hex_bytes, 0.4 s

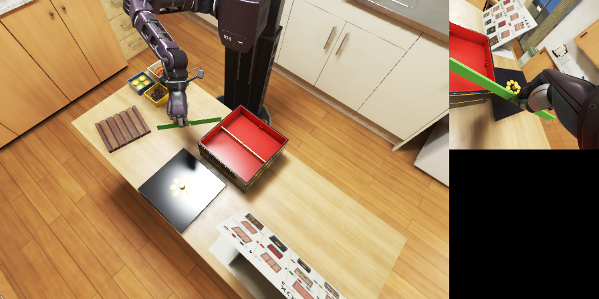R -125 683 459, 1 100 -9, 5 -9 -99, 0, tips 12 31 105, 19 42 106, 5 45 105, -8 35 50, -18 34 46. Base. Camera 879, 1 89 46, 100 -2 0

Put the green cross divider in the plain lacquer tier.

C7893E6DC80A8424E1FFF80E8008008008008008008008008008008007FE80C7F3800800800
